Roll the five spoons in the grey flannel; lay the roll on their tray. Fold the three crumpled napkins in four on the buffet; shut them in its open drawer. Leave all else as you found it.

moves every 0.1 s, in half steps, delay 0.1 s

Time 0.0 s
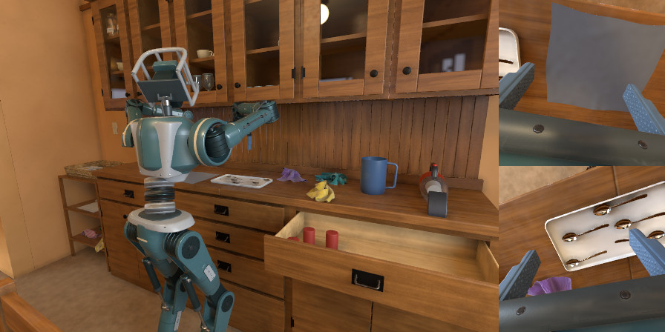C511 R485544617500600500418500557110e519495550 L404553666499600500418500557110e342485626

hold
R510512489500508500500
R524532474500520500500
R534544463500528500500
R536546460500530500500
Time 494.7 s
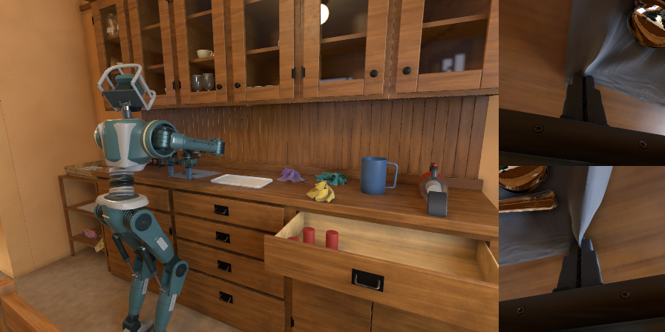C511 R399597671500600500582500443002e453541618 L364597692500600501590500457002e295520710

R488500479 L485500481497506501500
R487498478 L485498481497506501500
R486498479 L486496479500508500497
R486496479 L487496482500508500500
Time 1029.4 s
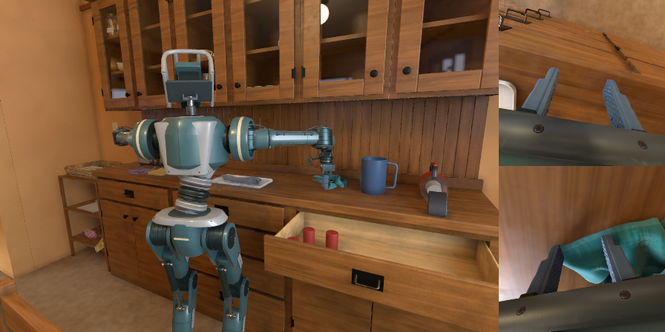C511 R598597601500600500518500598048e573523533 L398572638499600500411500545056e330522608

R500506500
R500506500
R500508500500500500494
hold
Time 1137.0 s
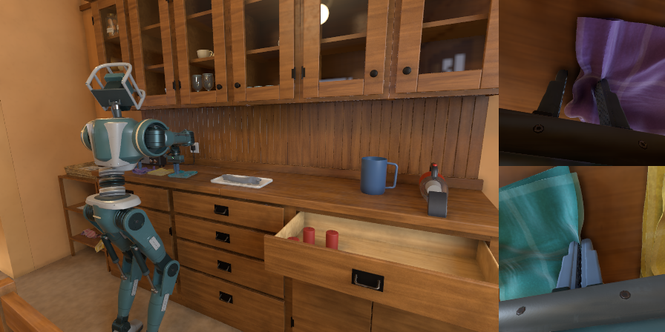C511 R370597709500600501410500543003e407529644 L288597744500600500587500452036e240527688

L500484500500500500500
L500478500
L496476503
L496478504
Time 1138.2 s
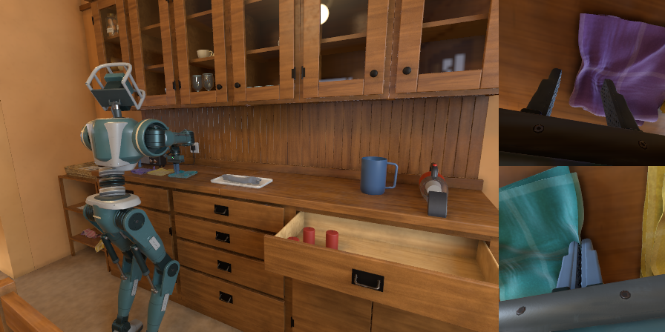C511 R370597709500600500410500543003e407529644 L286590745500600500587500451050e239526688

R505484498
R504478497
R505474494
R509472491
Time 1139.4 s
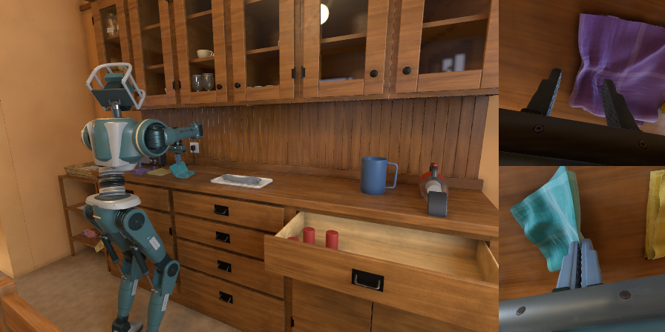C511 R377578700499600500410499544003e420519639 L286590745500600500587500451050e239526688

R507468468500502500500
R504472466
R503472463500502500500
R503472463
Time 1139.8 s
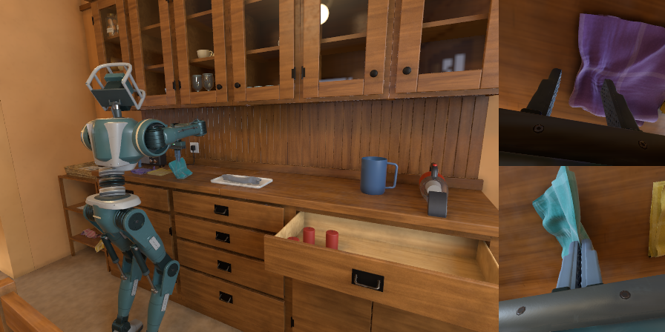C511 R378571693500600501411499545003e426515636 L286590745500600500587500451050e239526688

R503472463497502501500
R504472462497504501500
R504472462
R501472462500502500500
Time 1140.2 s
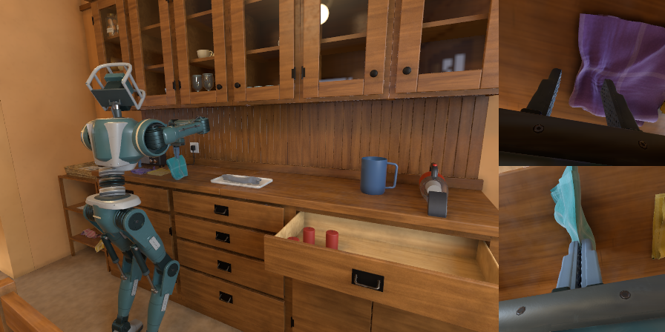C511 R379565685499600500412500547003e431511632 L286590745500600500587500451050e239526688

R503472463
R503472463500502500500
R503474468
R501478471500502500500
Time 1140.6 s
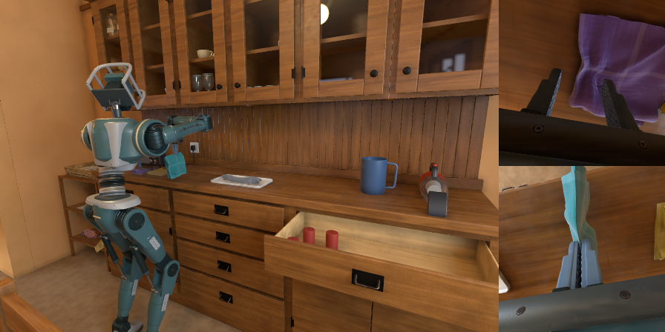C511 R379559677499600500412499548003e436508628 L286590745500600500587500451050e239526688

R500486478
R502492487
R501496494
R501498498
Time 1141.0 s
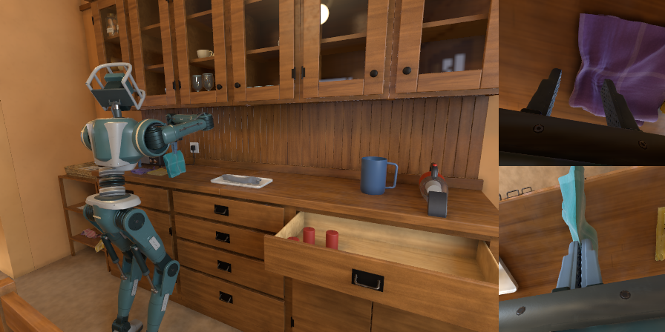C511 R380556673499600500413499549003e438506625 L286590745500600500587500451050e239526688

hold
hold
hold
hold
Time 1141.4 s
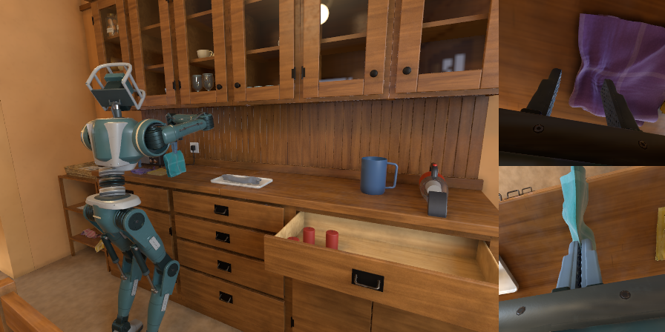C511 R380556673499600500413499549003e438506625 L286590745500600500587500451050e239526688

hold
hold
hold
hold
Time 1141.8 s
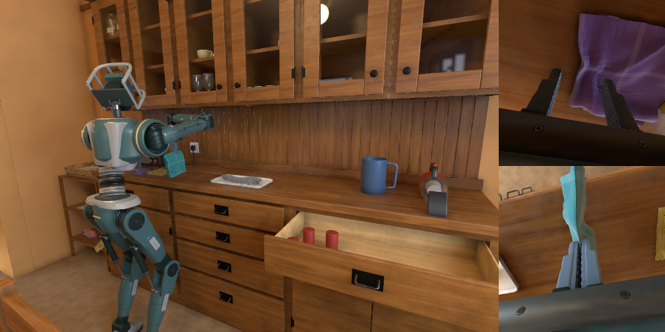C511 R380556673499600500413499549003e438506625 L286590745500600500587500451050e239526688

hold
L501506498500500500493
L503512499501500503500
L503518499501502503500
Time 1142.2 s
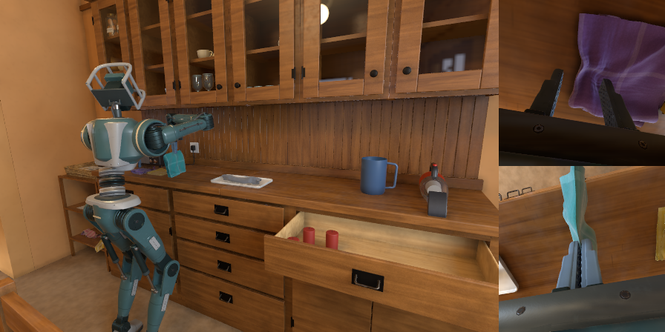C511 R380556673499600500413499549003e438506625 L286590745500600500587500451043e239526688

L503522499501502503500
L502520501
L502516501
R500500500500502500500 L500514500
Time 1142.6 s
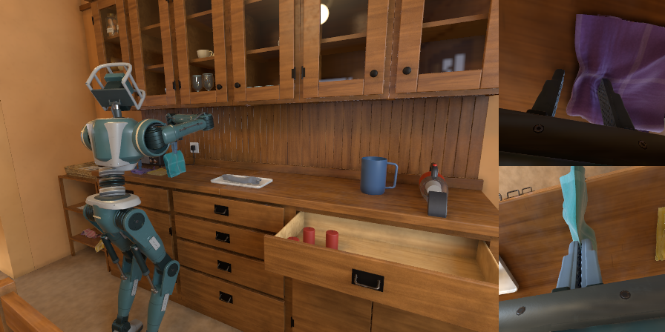C511 R380556673499600500413499549003e438506625 L287595745498600500587502450043e240527688

L500512500
hold
L500502500
hold
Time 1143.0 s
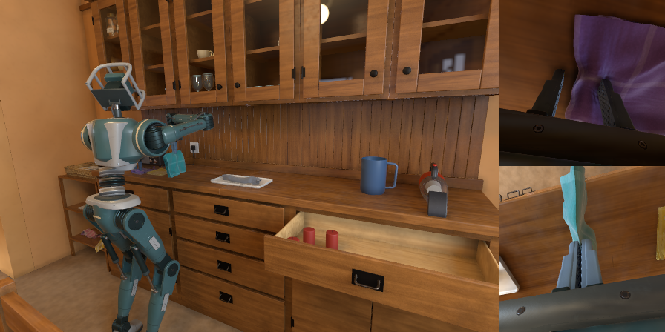C511 R380556673499600500413499550003e438506625 L287597745498600500587502450043e240528689

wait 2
L500502500499500497500
L503504499498500495500
L503504499499500493500
L501506498
hold
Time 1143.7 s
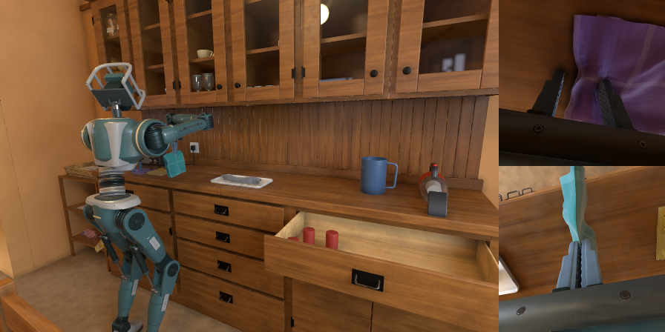C511 R380556673499600500413499550003e438506625 L287597745501600500587499450043e240528688

hold
hold
L500506500
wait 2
L500506500499500502494
L501506498
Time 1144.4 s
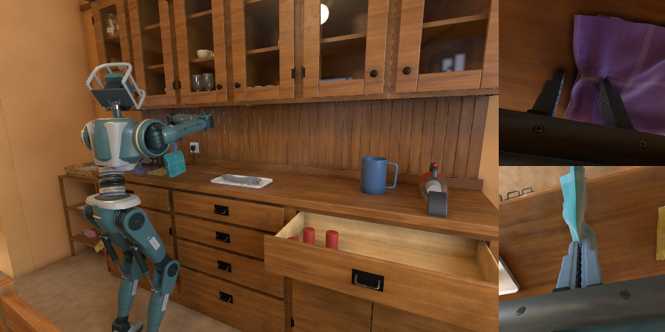C511 R380556672499600500413499550003e438506625 L287597745502600500587498450043e239528688

hold
hold
L500506500500500500495
L501506498
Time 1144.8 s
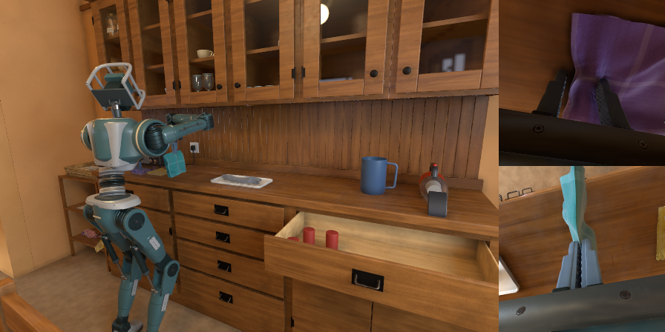C511 R380556672499600500413499550003e438506625 L288597745502600500587498450033e240528688

L502506496499500502495
L504506497
L504506497499500502493
L504506496
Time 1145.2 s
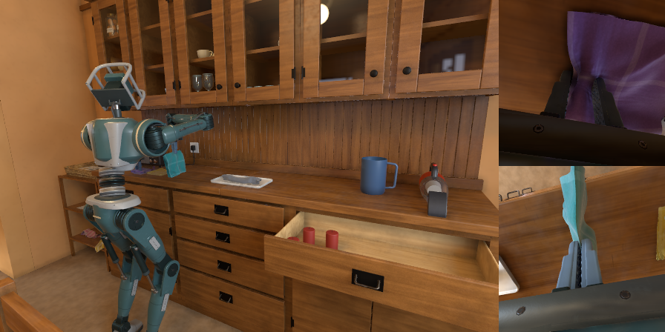C511 R380556673499600500413499550003e438506625 L288597744502600499587498450023e240528688

L504506497500500500495
L504506497
L504508497500500500494
L504506496
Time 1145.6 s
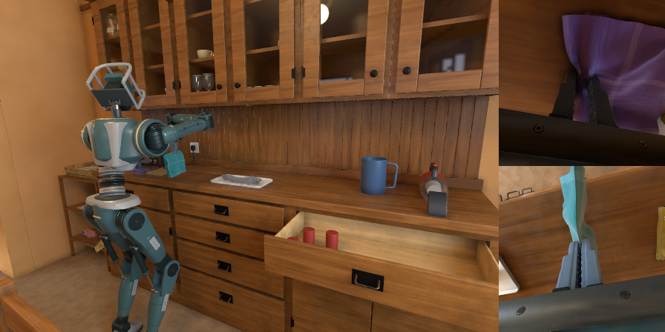C511 R380556672499600500413499550003e438506625 L289597744503600499587497450012e240528688

L504506496501500503497
L504506496
L504508496499502502497
L504506497
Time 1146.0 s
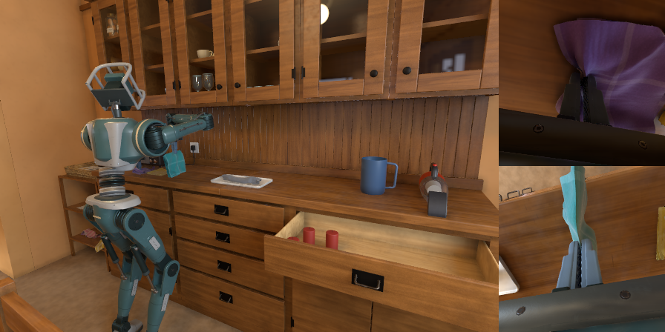C511 R380556672499600500413499550003e438506625 L290597743502600500587498450003e240528688

L504506497
L506506496
L506506496500500500497
hold
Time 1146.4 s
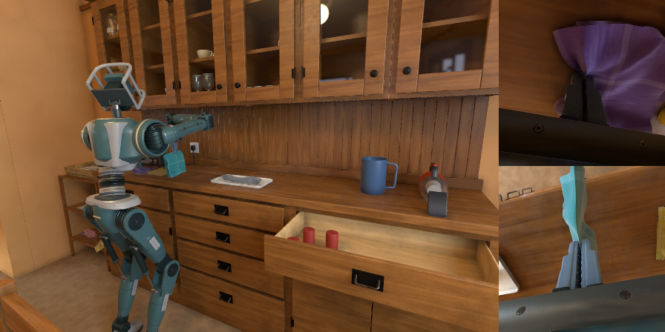C511 R380556673499600500413499550003e438506625 L291597743502600500587498450002e240528689

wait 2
L501502498
L501496498
L500488500499500502500
L498480499
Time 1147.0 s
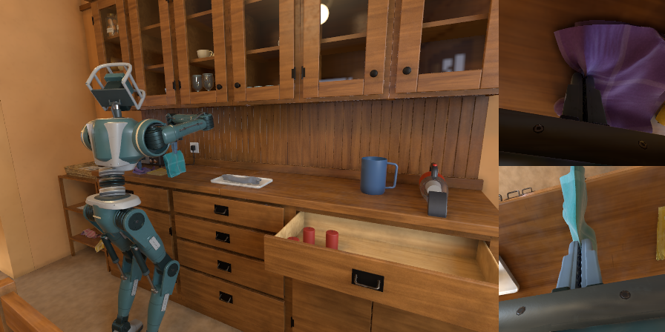C511 R380556673499600500413499550003e438506625 L291597743502600500587498450002e240528689

L499476497501500503500
L499472497
L500466496
L501460494
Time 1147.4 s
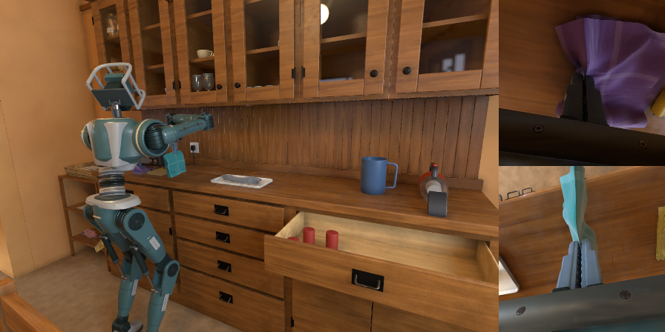C511 R380556673499600500413499550003e438506625 L291592742500600500587500450002e240527688

L501458494
L501456494
L501456494
L499456493
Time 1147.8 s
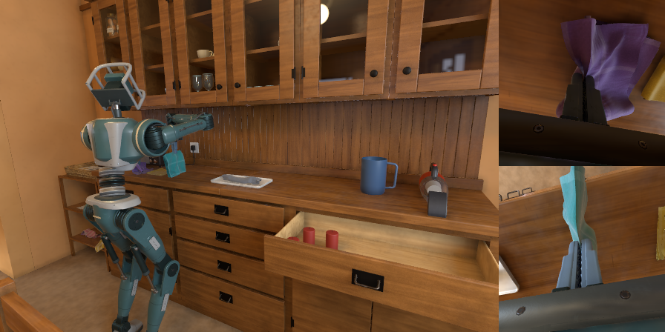C511 R380556673499600500413499550003e438506625 L291582741500600500587500450002e239525687

L499456493
L502456492
L504458488
L505460485
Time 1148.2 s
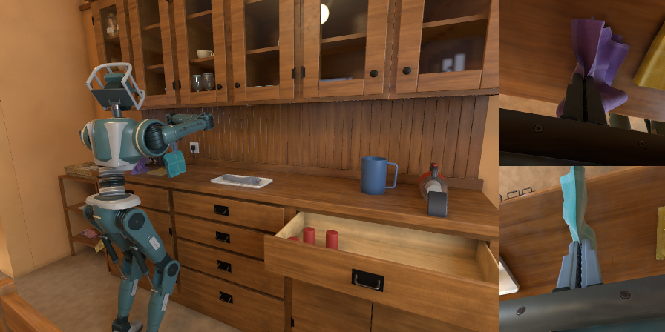C511 R380556673499600500413499550003e438506625 L292573739500600500587500450002e238523687

L505462480
L506462479
L509462478
L509462478
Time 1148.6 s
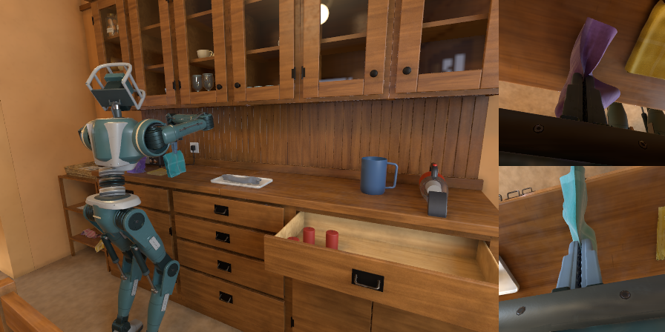C511 R380556673499600500413499550003e438506625 L293564736500600500587500450002e237521686

L508464479
L511470479e501486498
L521482477
L529492474
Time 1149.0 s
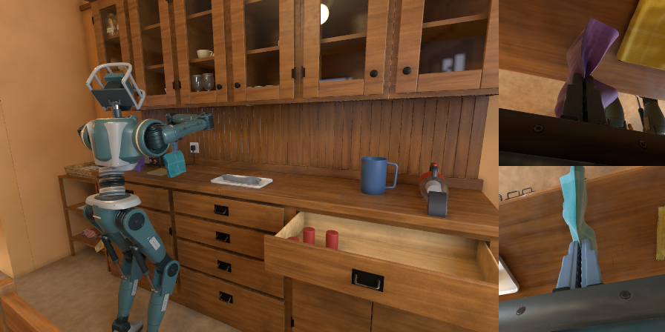C511 R380556673499600500413499550003e438506625 L295557731500600500587500450002e237519686

L534498472
L534500472
L534500472
L536498473498500499500
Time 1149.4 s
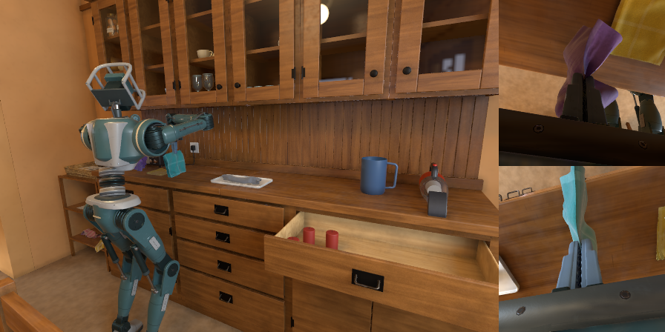C511 R380556673499600500413499550003e438506625 L301556725500600500587500450002e239519688

L536498473
L534500472
L535500471
L537498471
